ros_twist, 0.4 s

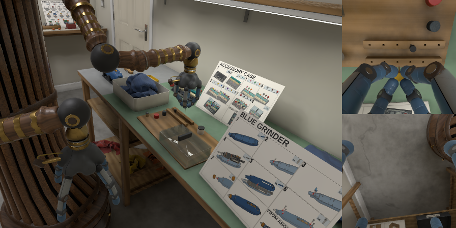R 503 -304 56, 0 0 -100, 0 100 0, 195, tips 0 -110 179, 109 0 179, 0 109 179, -109 0 179. L 641 350 93, 0 0 -100, -99 -12 0, 13, tips 0 17 178, 16 1 179, 0 -15 179, -16 0 179. Base. Camera 903 -734 663, -26 83 -50, 94 34 7

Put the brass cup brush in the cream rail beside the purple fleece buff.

right_twist: {linear: {x: 0.000, y: 0.000, z: 0.000}, angular: {x: 0.00, y: 0.00, z: 0.00}}
right_gripper: {position: 0.195}
right_thumb: {thumb_x: 0.000, thumb_y: 0.000, thumb_z: 0.000}
right_index: {index_x: 0.000, index_y: 0.000, index_z: 0.000}
right_middle: {middle_x: 0.000, middle_y: 0.000, middle_z: 0.000}
right_ring: {ring_x: 0.000, ring_y: 0.000, ring_z: 0.000}
left_twist: {linear: {x: -0.022, y: 0.173, z: 0.088}, angular: {x: 0.00, y: 0.00, z: 0.00}}
left_gripper: {position: 0.000}
left_thumb: {thumb_x: 0.000, thumb_y: 0.000, thumb_z: 0.000}
left_index: {index_x: 0.000, index_y: 0.000, index_z: 0.000}
left_middle: {middle_x: 0.000, middle_y: 0.000, middle_z: 0.000}
left_ring: {ring_x: 0.000, ring_y: 0.000, ring_z: 0.000}
cmd_vel: {linear: {x: 0.000, y: 0.000}, angular: {z: 0.000}}
